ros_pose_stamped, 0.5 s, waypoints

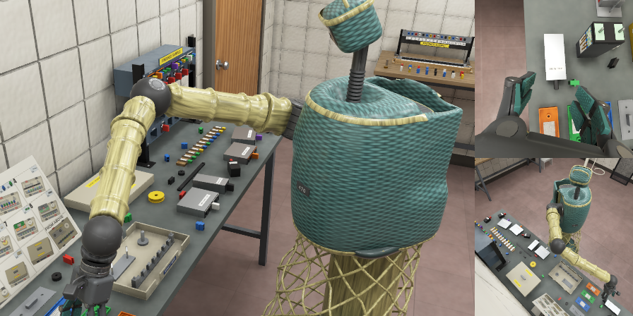R 909 142 1004, 34 13 -93, 35 -94 0, 74. Base. Camera 1020 968 1851, -46 -76 -46, -87 50 4
pose: {position: {x: 0.9088, y: 0.1423, z: 1.0039}, orientation: {x: -0.967, y: -0.175, z: -0.181, w: 0.034}}
gripper: {position: 0.0739}
base: {forward: 0.0000, left: 0.0000, turn_left: 0.000}

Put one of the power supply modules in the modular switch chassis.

pose: {position: {x: 0.9642, y: 0.1684, z: 0.9700}, orientation: {x: -0.930, y: -0.317, z: -0.178, w: 0.061}}
